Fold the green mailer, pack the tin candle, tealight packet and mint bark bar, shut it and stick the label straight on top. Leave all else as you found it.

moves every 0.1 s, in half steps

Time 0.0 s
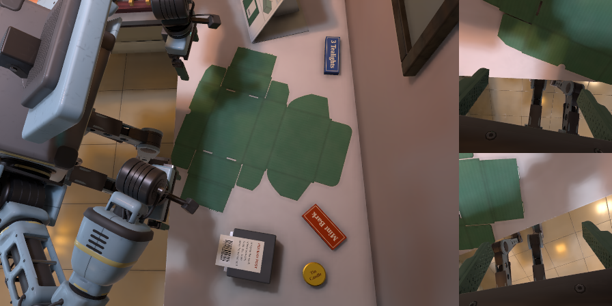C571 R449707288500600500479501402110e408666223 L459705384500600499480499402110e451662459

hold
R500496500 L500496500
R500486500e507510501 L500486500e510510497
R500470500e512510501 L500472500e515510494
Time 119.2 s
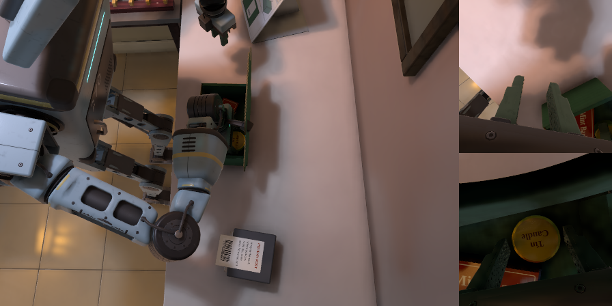C571 R487742339526597498491500400067e457682264 L478717407500600500564500423030e465656482

R491432500
R485424501e513460495
R483422502e514458497
R488440502e509470500
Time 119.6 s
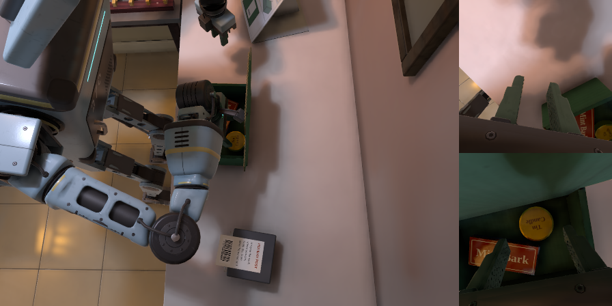C571 R483726339526597498491500400067e459674263 L478717407500600500564500423030e465656482

R494472501
hold
hold
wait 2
B499500499
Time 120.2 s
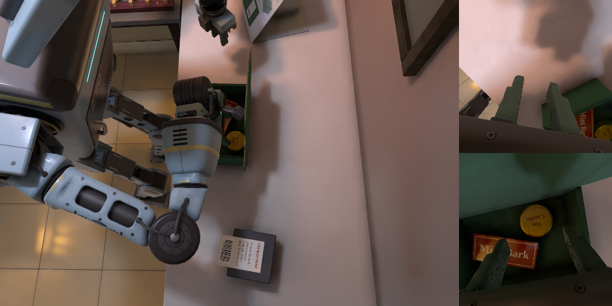C571 R483724339526597498491500400067e460673263 L478717407500600500564500423030e465656482

B492498495
B478495487
B464492478
B453490470
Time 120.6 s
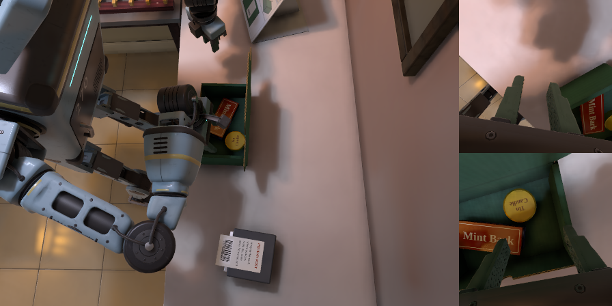C571 R470724333525597497486500401067e447673260 L469718401500600500560500420030e461656478

B446489467
B446490466
B451491469
B460492475
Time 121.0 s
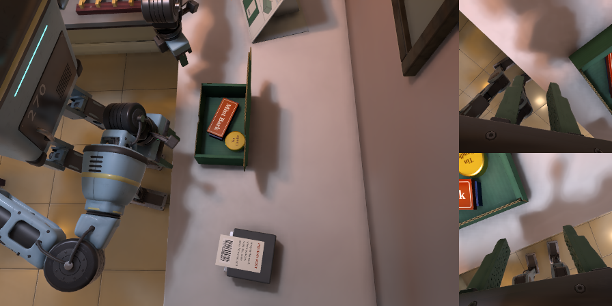C571 R443724324525597494477500403067e412673252 L448717391500600500552500415030e448656468

R504502500 B473494483
B488497492
hold
hold
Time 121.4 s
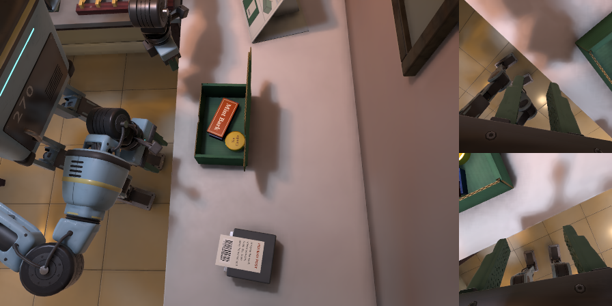C571 R437724322525597494474500403067e401673251 L444717389500600500550500413030e444656465

hold
hold
hold
hold
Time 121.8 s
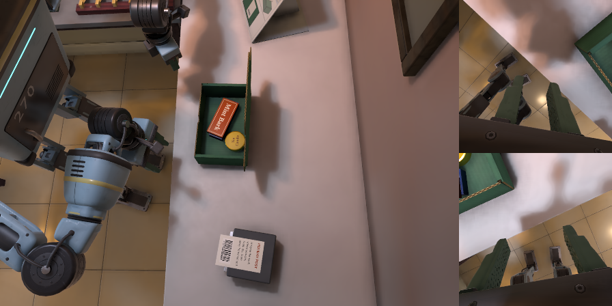C571 R437724322525597494474500403067e401673251 L444717389500600500550500413030e444656466

hold
R539478488518526513494 L541486505492486506503
R575452475534550525487 L582470508485472510506
R588440473541558530500 L599466515482464512500
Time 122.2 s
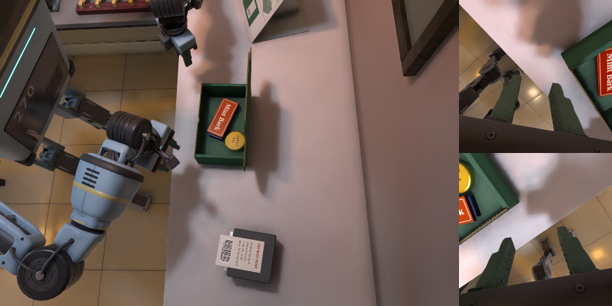C571 R448717319512599505451511413054e401672250 L455713391496600492562497421036e442655469

R583440478543558529493 L600472517480464513503
R579440483542560527500 L597476520478462514500
R578440485540560528494 L598478522478460514504e493496508
R579440491540558528500 L598480522478458514500e497496504
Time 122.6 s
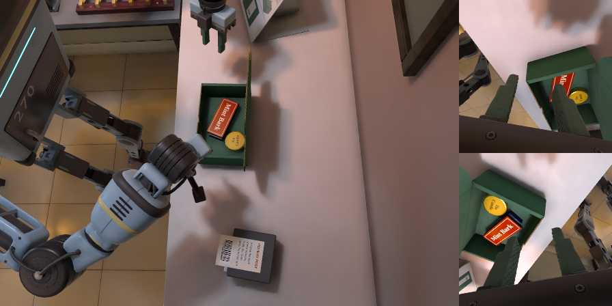C571 R466703315499594535415518450041e403670252 L478707395490596474583494444043e439655472

R580444496540558528493 L600484521476456515505
R579454503540558528500 L602490516475452516500
R583456510539558527496 L602490509473450517500
R581470516532546521500 L592494498478460514500
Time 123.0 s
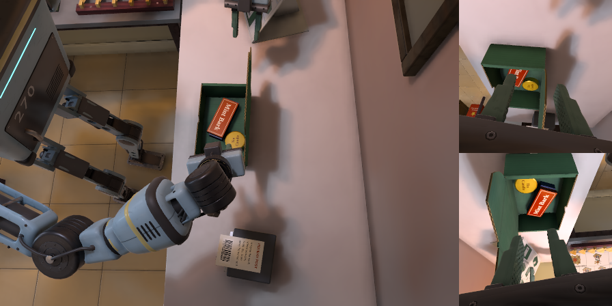C571 R483692317501578562400506494030e409667261 L500705398491587452598498478048e442657469

R580482518524534515500 L582494488485472510500
R569490518516526509500 L565496486490478507500
R537496510507514505500 L534500491495488503503
L510500497
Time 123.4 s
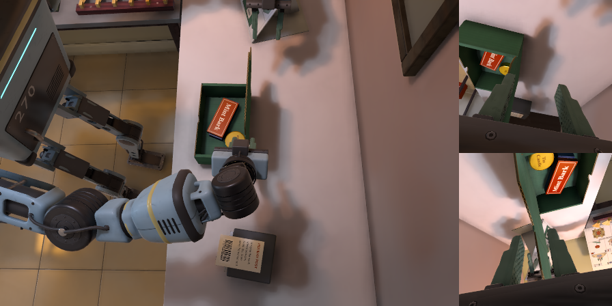C571 R495690320505572570400498509030e415663273 L512704396494584446600501491051e447659461

R500498500
hold
hold
hold
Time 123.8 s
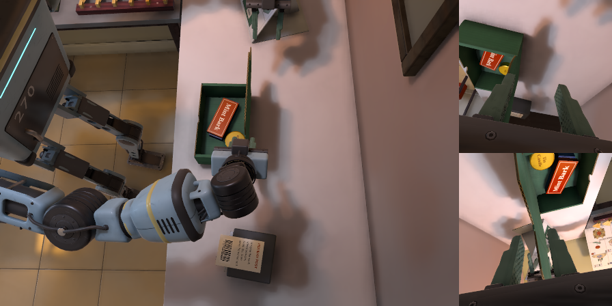C571 R495690320506572569400499509030e415663273 L512704396494584446600501491051e447659461

hold
R501518515500500500497 L499508489498500501500
R505534531 L499516480e504502491
R506540537500498500495 L498520476497500499500e503504494
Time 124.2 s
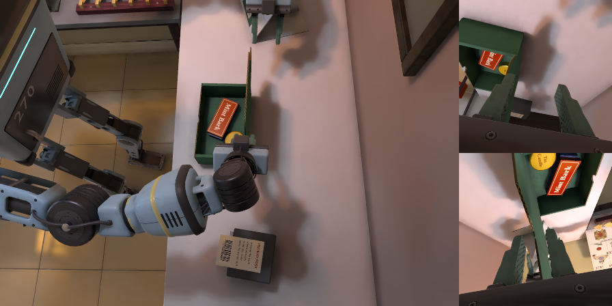C571 R495695324506572569400499509024e416664275 L512706393494583445600501491051e447659460

R505534534 L501516477496498500500
R502530529 L498518476
R502520521 L498514476497500499500
R501514511 L499512485
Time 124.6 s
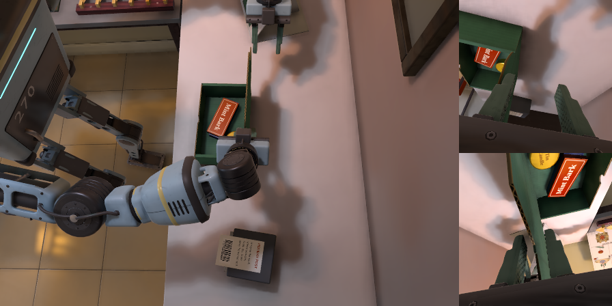C571 R496701330505572569400499509024e417667280 L511710388494582443600501491051e448661458

hold
hold
R500500500500500500476
hold
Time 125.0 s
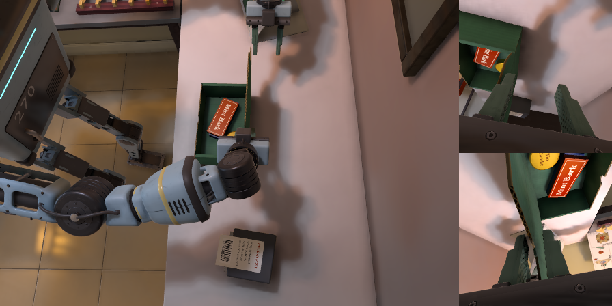C571 R496701330505572569400499509013e417668280 L511710388494582443600501491051e448662457

hold
hold
L496500500
L477498499496500500500
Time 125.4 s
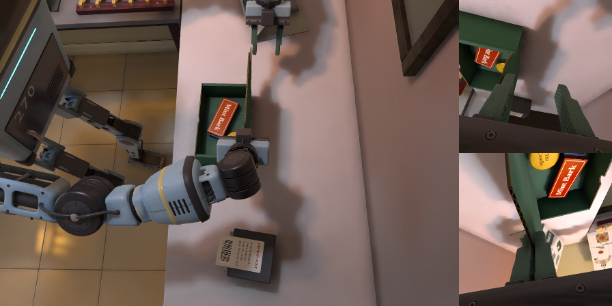C571 R496701330505572569400499509003e417668280 L510710388494582443600501491051e448662458

L456498494492500502500
L450500484488500502500
L452498469480500501500
L458498456474500503500
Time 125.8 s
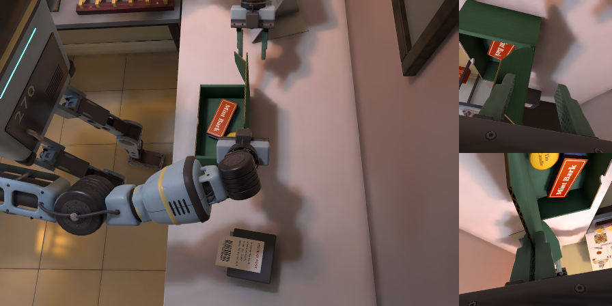C571 R496701329504572569400499507003e417667280 L500710384494574433600501491051e443664466

L467500447472500503497
L480500442470500503500e496524497
L490498439468498504481e501526488
L500500441472498503500
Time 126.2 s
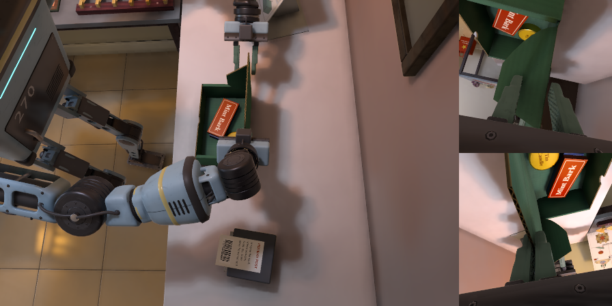C571 R496701329505572569400499509003e417667280 L496710371492557419600501491030e442669466

L506500444476500502488
L509502466485500501500
L509502486494500501478
L508500498
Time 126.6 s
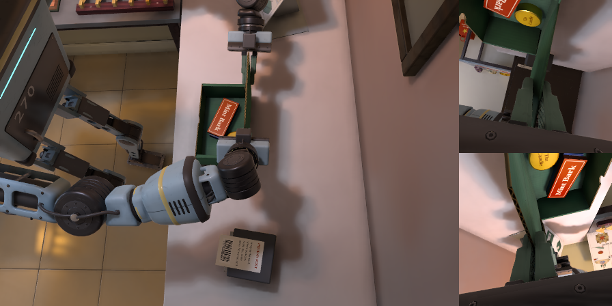C571 R496701330505572569400499508003e417667280 L498710365492550414600501491007e443674461

L504500500
hold
hold
hold
R498500501500500500518
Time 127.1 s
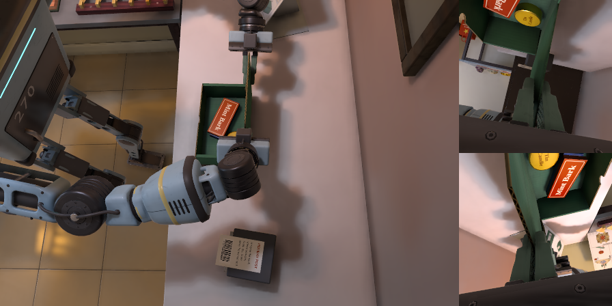C571 R496701330505572569400499509003e417667280 L498710365491550414600501490007e444675460

hold
hold
hold
R494504476493500499514e496494480
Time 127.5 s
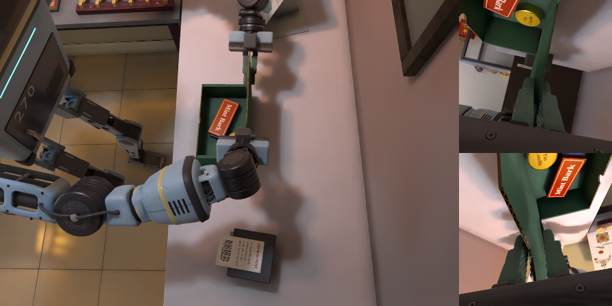C571 R496701330505572569400499509021e416668280 L499710365492550414600501491007e444675460

R484514436479500500500e488494452
R480522416476500502504
R480532425479500502500
R477530444483500502500
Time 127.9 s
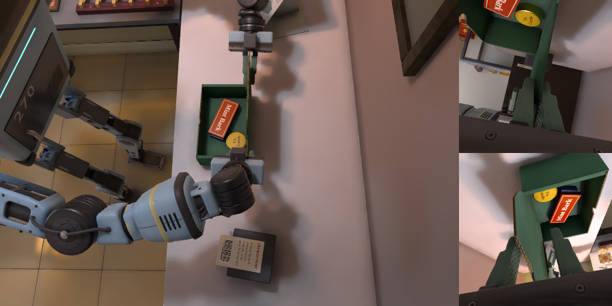C571 R492706315505582557400500509038e413667270 L499710365492549414600501491007e444674460

R468524465489500501500
R459514490494500501500 L500500500
R453506514
R457502534
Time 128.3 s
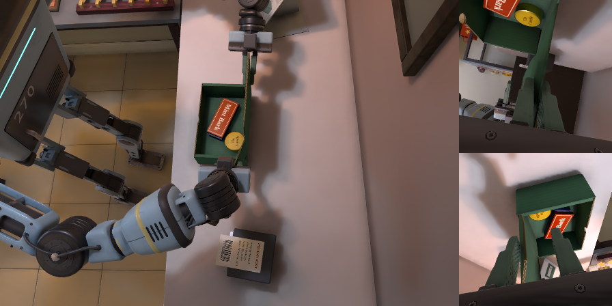C571 R484709312505585552400500509039e407672260 L498710365490550414599501489006e444675460

R469502548
R486498555500498500497e505500509
R506492554
R510494540500500491487 L495502498500496491500
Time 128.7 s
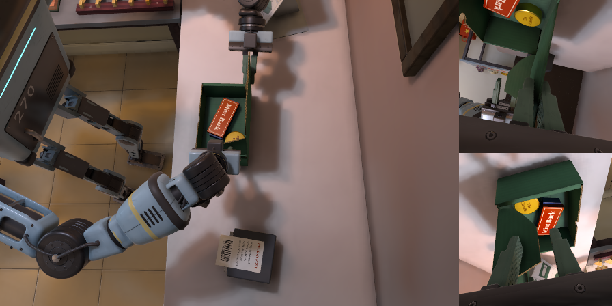C571 R480708322505585552400500509035e408673261 L498710365491550414600501490007e444675460

R499510519498500476500 L484502500497498474500
R487518505499500469487 L473506501498498462500
R485518501499498469500 L470508500497500461500
R489520501498498476489 L471512502497500461500
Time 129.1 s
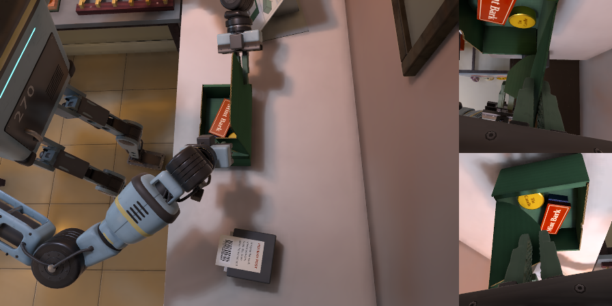C571 R479711325522583551402520509011e402678255 L494710366504548413597477492007e438675468

R490520503499500482500 L474514503497500461500
R488520502500500487500 L474516503497500461500
R483524502500500491500 L474520503497502461500
R483528502500500491500 L476522502498502462500e477508521
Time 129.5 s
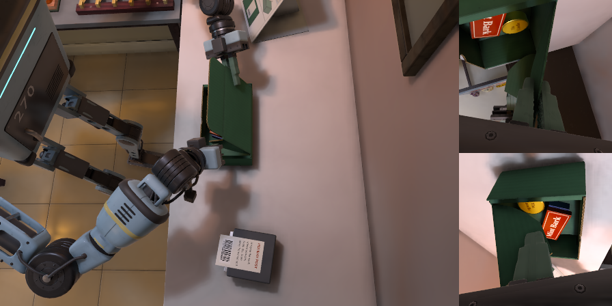C571 R476716325531581550405531509000e397682251 L488713366518542411585448493007e432677475

R485528501500500491500 L478524501498500462500e478510519
R487530500499500494500 L479526502498500462500e476520515
R488530502499500494500e485512490 L479526502496500463500e473530512
R488518491499500494500e483504484 L485522501497500472500e476528506
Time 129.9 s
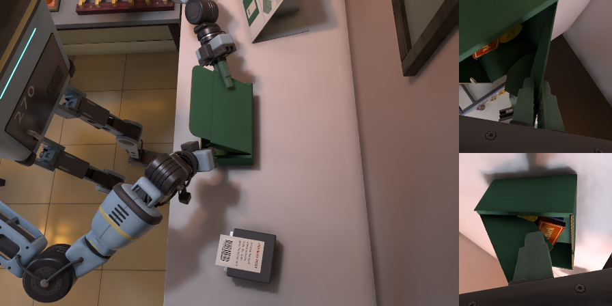C571 R472723325536579550407537508000e393686248 L483717366530533410566425495007e427681479

R488494465499500498500e480492475 L494514501500500487500
R494466455496500502511
R504442466493502504500
R514422483491504505520
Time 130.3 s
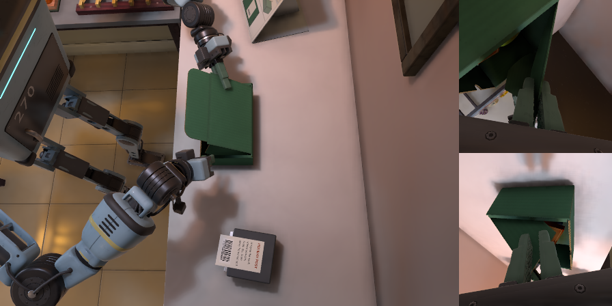C571 R471716318536581547407537508011e391682244 L482718366532531410561421495007e425682479

R520414499491504505500
R519424519490504507511
R513442550491504509500e552452542
R507464573491504509506e554462555
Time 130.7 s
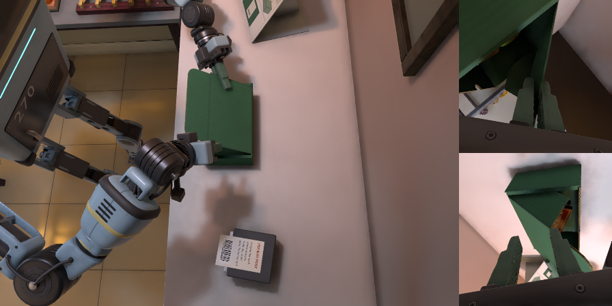C571 R474700322533585540406533508036e400671249 L482718366532531410561421495007e425682479

R503480587494502510500e553474565
R501490590494502510507
R500488593494502510500
R500490593494502510506
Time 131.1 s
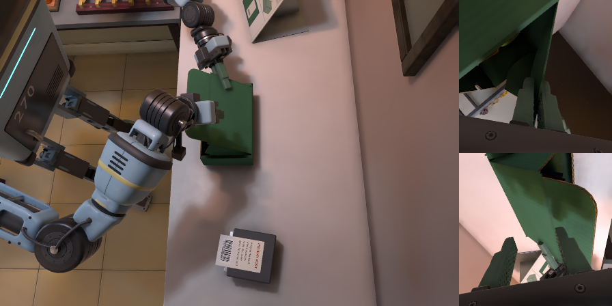C571 R474697342526590535404525508049e411666265 L482718366532531410561421495007e425682479

R499490591494502510500
R499492571
R500496534498500501500
hold
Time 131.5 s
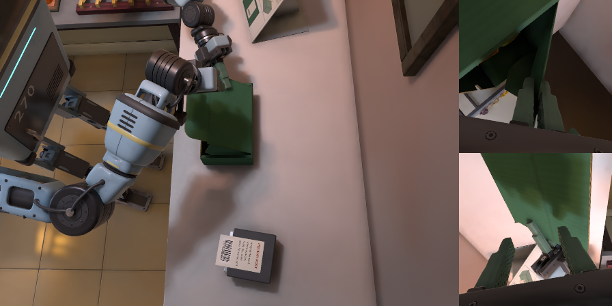C571 R474695357522592532403521508055e417664278 L482718367532531410561421495007e426682479

hold
hold
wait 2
R502500499
hold
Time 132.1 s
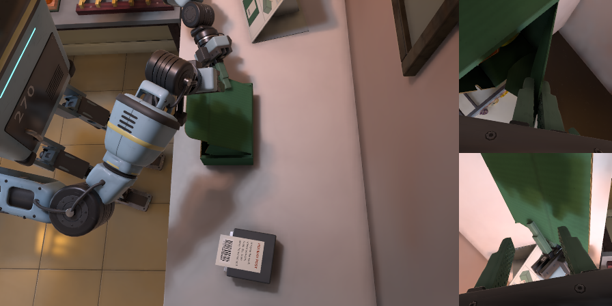C571 R474695357523592532403521508055e417664278 L482718367532531410561421495007e425682479

R503500501
hold
hold
R484518500500496504500e497504490
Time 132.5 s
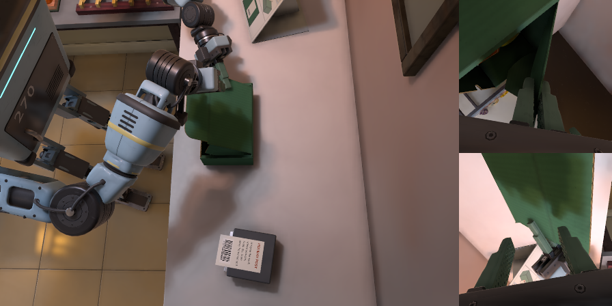C571 R474695357522592532402521508055e417664278 L482718367532531410561421495007e425682479

R470536498499492507500
R467544497500492504500
R472546499
R484550500501498497500
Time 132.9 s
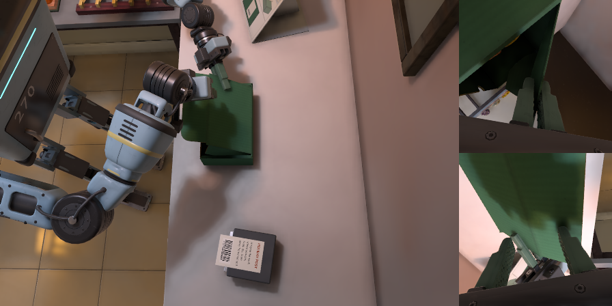C571 R468705357519592534402519504054e415668275 L482719366532531410560421494007e425682479

R495554498499500494500
R510554497498500488500
R523552497498500483495
R532542496498500483500
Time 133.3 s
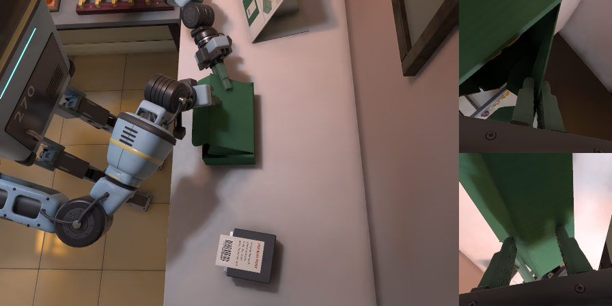C571 R471714357528590534404528504050e413675274 L483719367533532411560420494007e426682479

R537530496499500485500
R527522495497500490500
R514514497
R507510496499500498497e501496502
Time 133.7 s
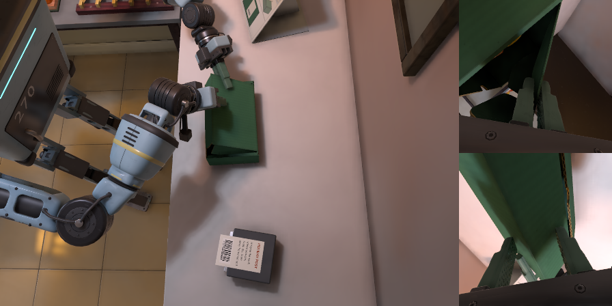C571 R475716356533588533406534503048e413676274 L483719367534531411560421495007e426681479

R505508497500502500509 L493496495
hold
hold
R511512499499494494496 L491502496498504496500
